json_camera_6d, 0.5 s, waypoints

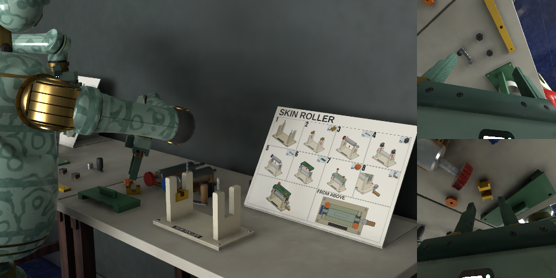R -227 103 1669, -27 95 17, 18 23 -96, 44. L -474 -97 1793, 2 97 22, -100 2 1, 110. Base. Camera 547, -1 -97 -23
{"right": {"position": [-0.227, 0.103, 1.669], "rotation": [0.946, 0.227, 0.232, 0.180, 0.228, -0.957], "gripper": 0.044}, "left": {"position": [-0.474, -0.097, 1.793], "rotation": [-0.007, 0.223, -0.975, -1.000, 0.020, 0.012], "gripper": 0.110}, "base": [0.000, 0.000, 0.000]}

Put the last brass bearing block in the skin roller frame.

{"right": {"position": [-0.225, 0.147, 1.678], "rotation": [0.949, 0.216, 0.230, 0.180, 0.227, -0.957], "gripper": 0.044}, "left": {"position": [-0.474, -0.097, 1.793], "rotation": [-0.007, 0.222, -0.975, -1.000, 0.020, 0.012], "gripper": 0.110}, "base": [0.000, 0.000, 0.001]}
